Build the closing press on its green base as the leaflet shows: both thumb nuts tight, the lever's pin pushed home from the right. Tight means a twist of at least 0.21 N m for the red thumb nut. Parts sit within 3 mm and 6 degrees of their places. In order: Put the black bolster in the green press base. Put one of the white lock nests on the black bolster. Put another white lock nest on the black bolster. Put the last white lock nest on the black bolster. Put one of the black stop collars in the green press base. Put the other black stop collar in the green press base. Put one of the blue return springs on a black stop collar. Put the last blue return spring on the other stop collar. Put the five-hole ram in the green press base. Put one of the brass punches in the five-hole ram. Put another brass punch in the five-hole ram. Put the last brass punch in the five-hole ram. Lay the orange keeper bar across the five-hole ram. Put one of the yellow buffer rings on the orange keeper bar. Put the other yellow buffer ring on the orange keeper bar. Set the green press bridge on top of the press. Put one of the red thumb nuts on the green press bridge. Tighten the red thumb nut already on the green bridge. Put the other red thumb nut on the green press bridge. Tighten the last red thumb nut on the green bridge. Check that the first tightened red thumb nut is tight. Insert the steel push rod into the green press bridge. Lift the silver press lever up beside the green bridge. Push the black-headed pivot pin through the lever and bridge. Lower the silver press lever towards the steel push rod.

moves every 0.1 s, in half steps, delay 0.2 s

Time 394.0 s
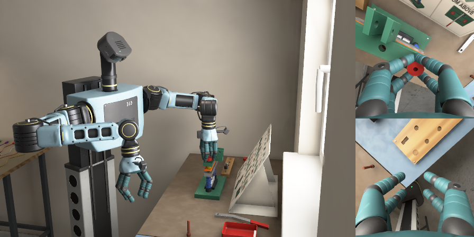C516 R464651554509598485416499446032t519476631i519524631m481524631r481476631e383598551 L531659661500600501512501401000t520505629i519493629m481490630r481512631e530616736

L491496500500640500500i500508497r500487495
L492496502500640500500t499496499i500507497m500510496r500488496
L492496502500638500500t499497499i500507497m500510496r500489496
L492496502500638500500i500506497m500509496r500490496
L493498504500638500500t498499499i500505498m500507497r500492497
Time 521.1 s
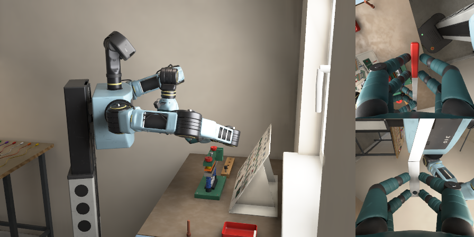C516 R507633677415500553500400500011t518486629i519513629m481514629r481486629e507603595 L487624649493599491416499554012t519515631i519486631m481486631r481513632e492582729

Lt500497499i500506498m500505498r500493497
Rm500469480 Lt500490496i500517492m500517492r500481491
Lt500484492i500527485m500526485r500471485
Lr500472485
Li500525486r500473485
Lt500486493
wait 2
R496500502t500510496i500484493m500483492r500516493
Rt499500500i500500501m500501500r500501500 Li500526485m500525485r500472484
Rt500498500i500502500m500502500r500498500
Rt500496500i500504500m500504500r500496500
Rm500503500
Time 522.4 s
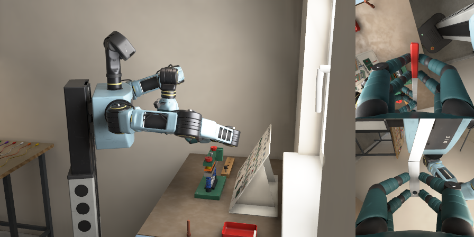C516 R507633677415500553500400500013t518485629i519514629m481515629r481485630e507603595 L487624649493599491416499554006t519511630i519489631m481489631r481511631e492582729

Lt500485492m500526485
hold
Ri500501500
Lt500484492i500528484m500527484r500470482
Lt500483492i500528483m500528483
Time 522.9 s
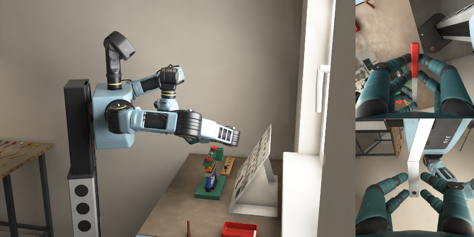C516 R507633677415500553500400500021t518481629i519518630m481519629r481482630e507603595 L487624649493599491416499554006t519511630i519489630m481489631r481511631e492582729

R505498497 Lr500469481
R519498488
R532498479 Li500529483
R543500473
R544500473t500498501i500503501m500503501r500497501
R539498475t500497501i500504501m500504501r500496501
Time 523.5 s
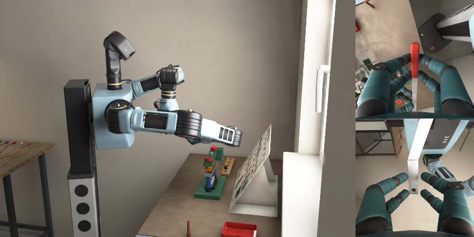C516 R510633676416500554500400500021t518481629i519518630m481519629r481481630e507603595 L487624649493599491416499554005t519511630i519489630m481489630r481511631e492582729

R527498482t500496501i500505501m500504501r500495501
Rt500497501m500503501
hold
hold
Rm500501500
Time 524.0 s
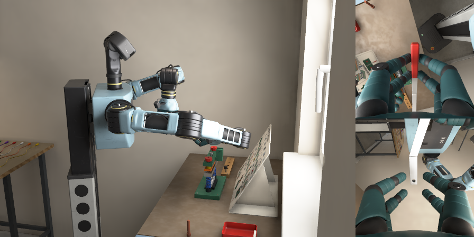C516 R517633671416500554500400500030t518477630i519523631m481523631r481477631e508605597 L487624649493599491416499554005t519511630i519489630m481489630r481511631e492582729

Rt500499500
Rm500501500 L499498507
L509496527500496500500
L522494556500490500500
L541490592500484500500
L555488620500480500500
L565486640500476500500
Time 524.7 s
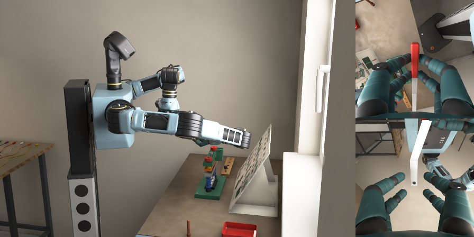C516 R517633671416500553500400500031t518476631i519523631m481524631r481477631e508605597 L489624652493599490415499552005t519511630i519489630m481489630r481511631e493582733

L570484648500474500500e478510631
L578484647500474500500e469512624
R496498502498498496500 L587484642500474500500e466512608
R496498505490492485500 L601486635502474499500
R493496508481486472500 L613486626502476499500
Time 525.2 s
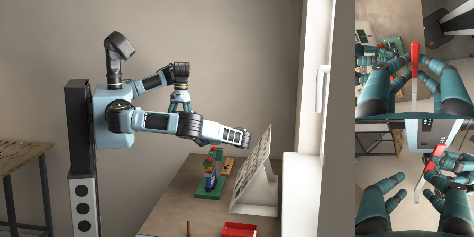C516 R517633671416500554500400500031t518476631i519523631m481524631r481477631e508605597 L502621678495599488407500538005t519511630i519489630m481489630r481511631e490584758

R489494513471476452500 L623488616502476499500
R485492515461468437500 L629488607500478500500
R482492518456462424500 L634488602502478499500
R481492519456458415500 L635488599502478499500
R479492520459458411500e479386556 L630488595501480497500
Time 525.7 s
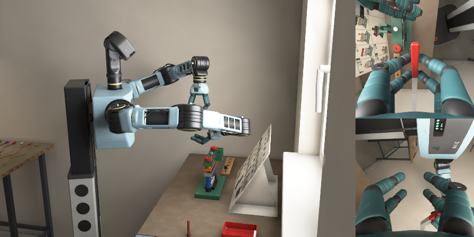C516 R516633672413526542478403513032t518476631i519523631m481524631r481476631e509597600 L525619703496599486402499521005t519511630i519489630m481489630r481511631e486587770

R478492518461456407500 L619490587501480497500
R476494519467456407500 L595490570503484496500
R475494517471456405500 L570492552503488496500
R474496516477458408500 L541494531
R476496515483462414500
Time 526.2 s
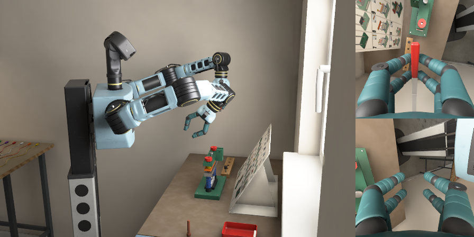C516 R512634676445584500418446519032t518476631i519523631m481524631r481476631e502570612 L552617722497599485400498507005t519511630i519489630m481489631r481511631e489587763

R480498510487468430500
R484498508491476448500
R491498505495486469500
hold
hold
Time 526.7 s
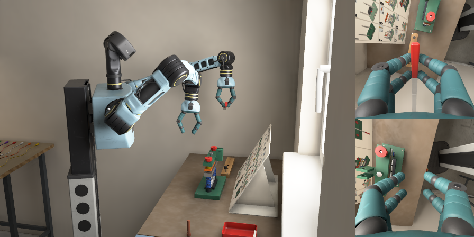C516 R510634678493598483400493502032t518476631i519523631m481524631r481476631e494558616 L556616725499599486400500505005t519511630i519489630m481489631r481511631e490586761

hold
hold
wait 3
R497500495 L496498497
hold
hold
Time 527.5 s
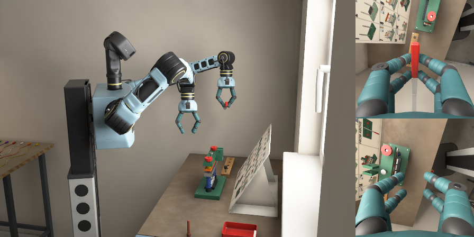C516 R510634679500598482400500499032t518476631i519523631m481524631r481476631e492556617 L556616725499599486400500505005t519511630i519489630m481489631r481511631e490586761

hold
R497498499
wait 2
B503502496
B510507484
B520513468
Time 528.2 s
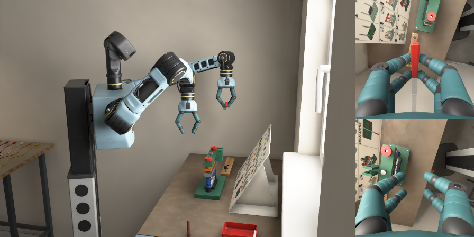C516 R510634678500598482400500499032t518476631i519523631m481524631r481476631e492556617 L556616725499599486400500505005t519511630i519489630m481489631r481511631e490586761

L505502502 B531519453
B539524442
B543526435
B544527433
B542526436
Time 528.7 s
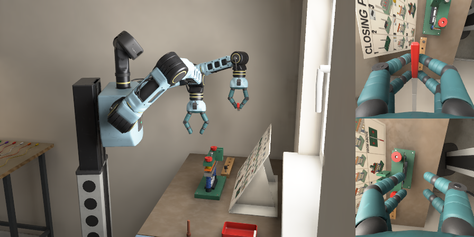C516 R523634674497598482401500516032t518476631i519523631m481524631r481476631e497556617 L577617713497599486402500521005t519511630i519489630m481489631r481511631e521586758

B537522444
B529517456
Lt500484492i500528483m500529482 B519512471
B508506487
hold
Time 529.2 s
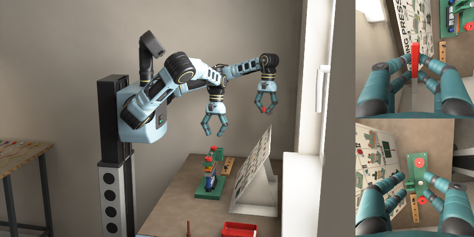C516 R539634667493598483406499535032t518476631i519523631m481524631r481476631e500556615 L599617694494599487408500540005t519511630i519489630m481489631r481511631e549586751

hold
hold
hold
hold
hold
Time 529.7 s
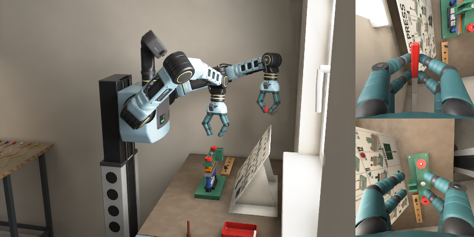C516 R539633666493598484407500537032t518476631i519523631m481524631r481476631e501556615 L600616691494599487409500542005t519511630i519489630m481489630r481511631e552586750

hold
hold
hold
hold
R506512524502486499500t500503500i500498500m500497500r500503500
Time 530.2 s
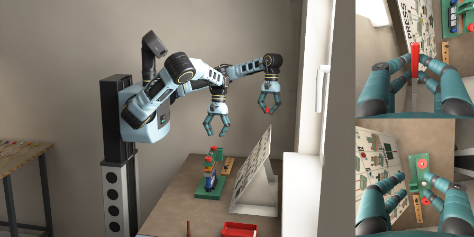C516 R539634666493598484407500537032t518476631i519523631m481524631r481476631e501556615 L601616691494599487409500542005t519511630i519489630m481489630r481511631e552586750

R511524553505472497500t500505499i500493498m500492498r500507498
R520540591510454497500t500503500i500498500m500497500r500502500
R526550620512440498500t500506498i500490497m500490497r500510497
R530560637514430497500t500499501i500502501m500501501r500498501
R533566647517424498500t500505499i500492498m500492498r500508498
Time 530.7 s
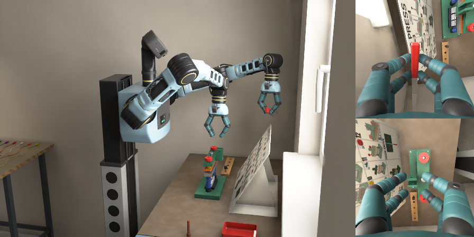C516 R542637672496599485403500525024t518479630i519520630m481519630r481480630e505558620 L601616691494599487409500542005t519511630i519489630m481489630r481511631e552586750

R534570649518422500500t500498502i500504502m500505502r500496502
R534578644518424500500
R529596629516432501500
R525616609514444502500i500503501r500497501
R516630575511460499500m500501500e529614561
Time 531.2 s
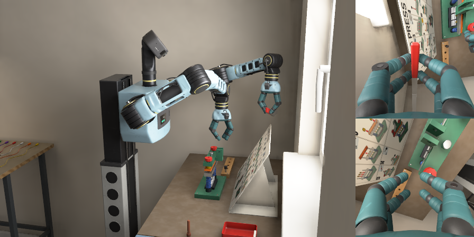C516 R550652704500600494405498470023t518480631i519519631m481519631r481481631e519576643 L601616691494599487409500542005t519511630i519489630m481489630r481511631e552586750

R508634546508476498500e524618533
R500616522505488497500e518606513
R497588508e512586501
R497554504
hold
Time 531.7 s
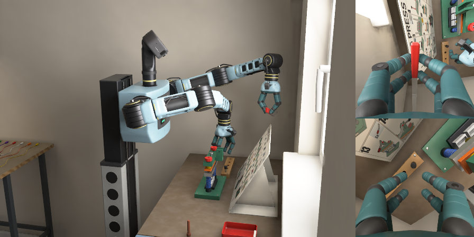C516 R553675716499600499414499450025t518480632i519521631m481521631r481480631e523594651 L601616691494599487409500542005t519511630i519489630m481489630r481511631e552586750

hold
hold
R496500497
hold
hold
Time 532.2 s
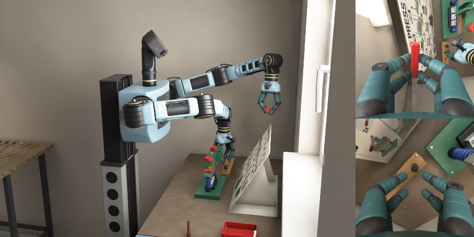C516 R553681717500600500414500449025t518480632i519521631m481521631r481480631e524601651 L601616691494599487409500542005t519511630i519489630m481489630r481511631e552586750

R497520499e502526499
R497538499e500542500
R497548499e499548503
R498544496e499544503 Lm500530481
R496530497e499530503
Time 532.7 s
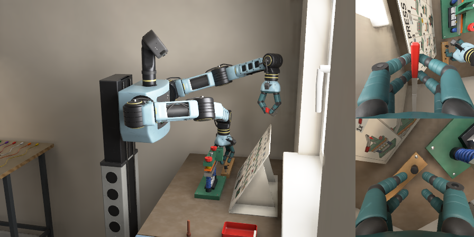C516 R553686717500600500414500449025t518480632i519521631m481521631r481480631e524605650 L601616691494599487409500542005t519511630i519489630m481489630r481511631e552586750

R496516497e499520498
hold
hold
hold
hold
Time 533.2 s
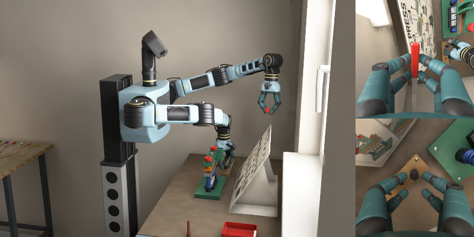C516 R553690717500600500414500449025t518480632i519521631m481521631r481480631e524609650 L601616691494599487409500542005t519511630i519489630m481489630r481511631e552586750

hold
hold
R498498496
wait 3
Rt500506500i500495500m500495500r500505500
hold
Rt500506499i500495500m500495500r500505500
Rt500506499i500495500m500495500r500505500
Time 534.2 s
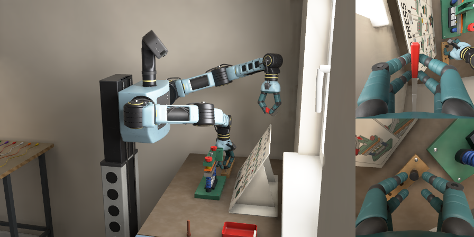C516 R553690716500600500414500449021t518482632i519519631m481519631r481481631e524609650 L601616691494599487409500542005t519511630i519489630m481489630r481511631e552586750

Rt500506500i500495500m500495500r500505500
Rt501500500i500499500m500495500r500505500
Rm500495500r500505500
Rt500499499m500495500r500505500
Rm500495500r500505500
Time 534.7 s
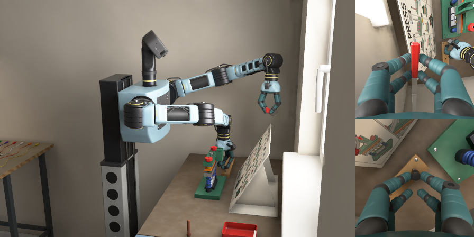C516 R553690716500600500414500449013t519487632i519516632m481512631r481488631e524609650 L601616691494599487409500542005t519511630i519489630m481489630r481511631e552586750

Rm500495500r500505500
Ri500497499m500499499r500501499
Rt500510496i500484493m500488493r500513493
Rt500518492i500473486m500476485r500524485
Rt500523488i500467480m500470479r500531479
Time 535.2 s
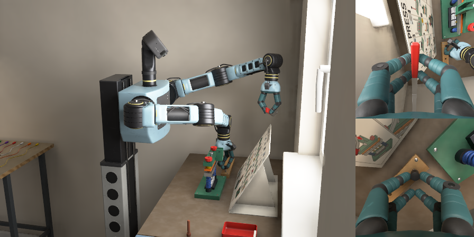C516 R553690716500600500414500449014t518486631i519515631m481507631r481493631e524609650 L601616691494599487409500542005t519511630i519489630m481489630r481511631e552586750

R497494499
R497474499r500529480
R496448500499504503500t500520489
R488426502494516510500
R478410505490532521500
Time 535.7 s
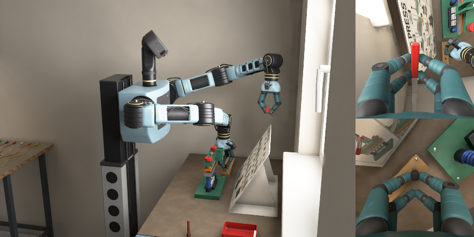C516 R553687716500600500414500449009t518488630i519513631m481505630r481496630e524607650 L601616691494599487409500542005t519511630i519489630m481489630r481511631e552586750

R470404507487548531500
R464400509486560539500
R460400509489564544500
R459400508493566547500
R458400506497568547500
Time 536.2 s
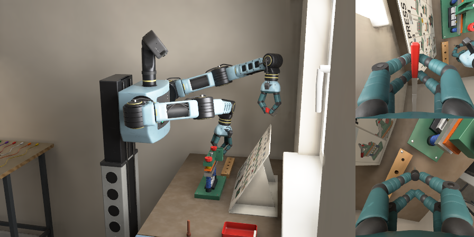C516 R548670718482598496405482475009t518488630i519513631m481505630r481496630e524602652 L601616691494599487409500542005t519511630i519489630m481489630r481511631e552586750

R461400502502568546500
R462406484505564545500
R466414461508558541500
R471430434508550537500
R477442413509542531500
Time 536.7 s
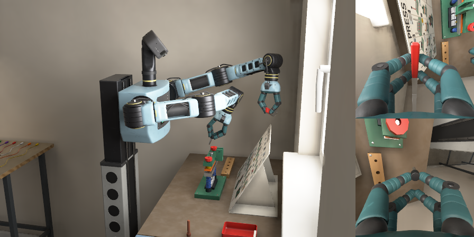C516 R540651718455588511413453518009t518489630i519513631m481505630r481496630e524599649 L601616691494599487409500542005t519511630i519489630m481489630r481511631e552586750

R480452400509538527500
R482456395510536524500
R483460394512536523500
R486468395516540526500 L491498500500502500500
R495486395523552531500 L470498498500512500500
